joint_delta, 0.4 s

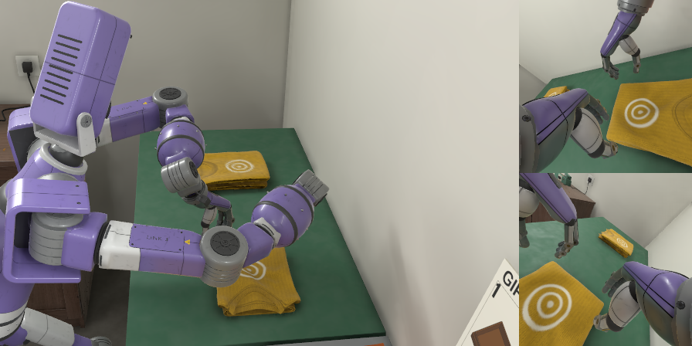R joints 111 20 -71 60 102 -76 -52, 605 -18 101, -4 -1 -100, 3 100 -1, 44, tips 15 18 124, 21 77 125, 4 76 126, -12 77 122. L joints 128 21 -99 124 64 -102 132, 443 17 105, -3 -9 -100, -87 -50 7, 44, tips 15 -17 125, 21 -76 126, 4 -77 126, -12 -77 122. Torso joints 337. Base. Camera 148 -1158 985, 28 82 -50, 95 -30 4

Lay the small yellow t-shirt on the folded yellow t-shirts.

R507447480440491482490502t500499500i500501500m500500500r500501500 L507490463451544502628502t500501500i499499500m500499500r500499500 B500500500
